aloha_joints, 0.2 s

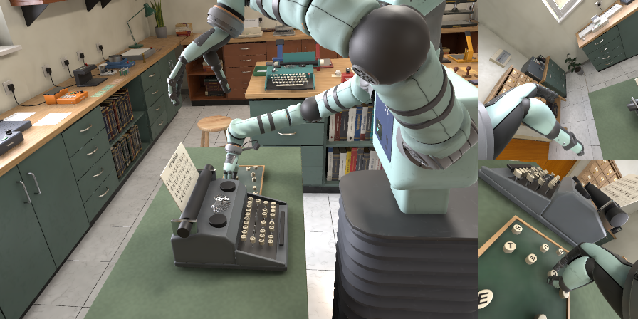R joints 40 46 -37 60 116 -74 -50, 527 -298 22, 0 0 -100, 34 94 0, 2, tips 13 30 104, 13 52 105, 5 36 58. L joints 138 72 -99 97 134 -115 115, 469 239 545, 0 0 -100, -87 -50 0, 81, tips 13 10 103, 18 -89 104, 3 -90 105. Torso joints 321. Base. Camera 306 888 746, 14 -88 -46, -99 -12 -7
[2.410, 1.254, -1.726, 1.699, 2.333, -2.005, 2.008, 1.00, 0.013, 0.010, 0.103, 0.018, -0.089, 0.104, 0.003, -0.090, 0.105, 0.705, 0.802, -0.642, 1.044, 2.022, -1.299, -0.881, 0.03, 0.013, 0.030, 0.104, 0.013, 0.052, 0.105, 0.005, 0.036, 0.058, 0.321, 0.000, 0.000, 0.000]

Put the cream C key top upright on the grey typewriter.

[2.411, 1.254, -1.726, 1.700, 2.334, -2.005, 2.008, 1.00, 0.013, 0.010, 0.103, 0.018, -0.089, 0.104, 0.003, -0.090, 0.105, 0.703, 0.845, -0.643, 1.129, 2.032, -1.317, -0.817, 0.00, 0.014, 0.036, 0.103, 0.014, 0.047, 0.103, 0.005, 0.036, 0.056, 0.321, 0.000, 0.000, 0.000]
